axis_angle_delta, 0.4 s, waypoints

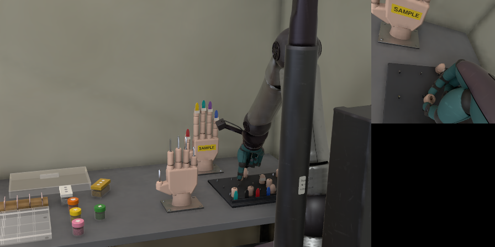R 534 -105 54, 10 14 -98, 81 -59 -1, 5, tips 15 32 124, 16 61 125, 7 44 68, -10 40 61, -21 40 55. Camera -708 657 616, 88 -40 -27, -42 -91 1

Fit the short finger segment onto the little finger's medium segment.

position: -1.2 6.7 8.2; rotation: -0.01 0.00 1.00 6.4; gripper: 0.0; thumb: 0.1 0.7 -0.2; index: 0.1 -0.7 -0.2; middle: 0.0 0.0 -0.4; ring: 0.0 0.1 -0.3; little: 0.0 0.1 -0.3
